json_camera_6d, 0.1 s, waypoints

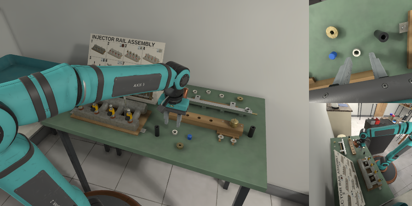R 74 80 874, 2 78 63, -93 -22 30, 40. Camera 671, -3 -78 -62
{"arm": {"position": [0.074, 0.080, 0.874], "rotation": [-0.373, 0.585, -0.721, -0.928, -0.222, 0.300], "gripper": 0.040}}

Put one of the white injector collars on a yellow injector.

{"arm": {"position": [0.085, 0.096, 0.885], "rotation": [-0.366, 0.588, -0.721, -0.930, -0.210, 0.301], "gripper": 0.040}}
